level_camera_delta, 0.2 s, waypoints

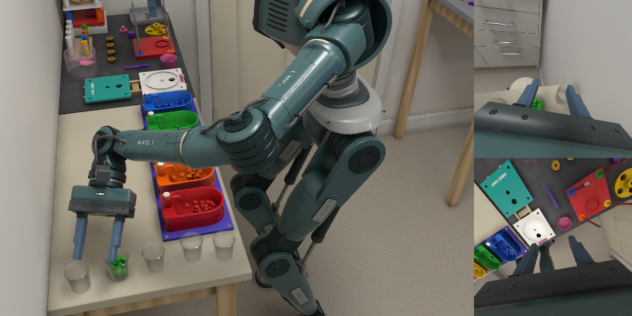R -235 592 1419, 0 100 0, 7 0 100, 60. L -258 721 617, -8 58 -81, -99 0 10, 53. Base. Camera 801, 0 63 78, 100 0 0

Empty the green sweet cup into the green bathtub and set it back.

R500500500 L510500504500483500500 B500500500
